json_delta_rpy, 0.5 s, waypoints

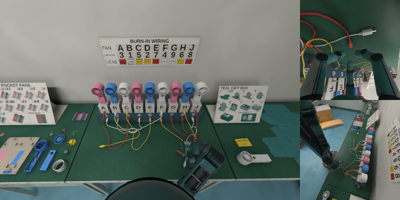R 388 -197 65, 34 43 -84, -42 87 27, 28, tips 0 -22 152, 19 11 152, -19 11 152. Base. Head 0 46. Camera 111 0 757, 70 0 -72, 0 -100 0

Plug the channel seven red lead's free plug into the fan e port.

{"arm": {"position": {"x": 7.9, "y": 13.5, "z": -47.2}, "rotation": {"roll": 10.1, "pitch": -8.0, "yaw": 5.6}, "thumb": {"thumb_x": 0.0, "thumb_y": -0.4, "thumb_z": 0.3}, "index": {"index_x": 0.0, "index_y": -0.4, "index_z": 0.1}, "middle": {"middle_x": 0.5, "middle_y": 0.0, "middle_z": -0.5}}}
